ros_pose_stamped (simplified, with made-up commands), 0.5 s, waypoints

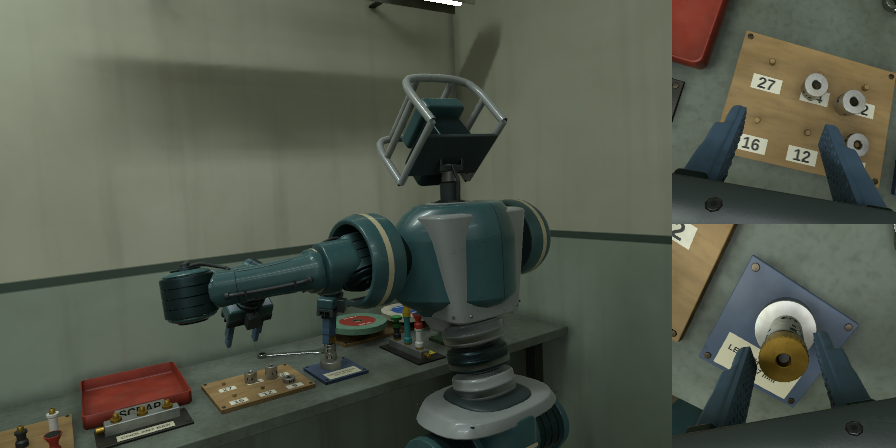R 462 64 945, 7 7 -100, 69 -73 -1, 46. L 421 335 1009, 55 1 -84, 1 -100 0, 58. Base. Camera -720 740 1365, 85 -52 -7, -52 -85 -6
right_pose: {position: {x: 0.4618, y: 0.0643, z: 0.9455}, orientation: {x: -0.928, y: -0.369, z: -0.043, w: 0.021}}
right_gripper: {position: 0.0462}
left_pose: {position: {x: 0.4209, y: 0.3350, z: 1.0092}, orientation: {x: -0.958, y: -0.006, z: -0.286, w: 0.001}}
left_gripper: {position: 0.0583}
base: {forward: 0.0000, left: 0.0000, turn_left: 0.000}

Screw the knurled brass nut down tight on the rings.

right_pose: {position: {x: 0.4621, y: 0.0633, z: 0.9453}, orientation: {x: -0.929, y: -0.370, z: -0.004, w: 0.001}}
left_pose: {position: {x: 0.4209, y: 0.3346, z: 1.0094}, orientation: {x: -0.958, y: -0.005, z: -0.286, w: 0.001}}
base: {forward: 0.0000, left: 0.0001, turn_left: 0.000}
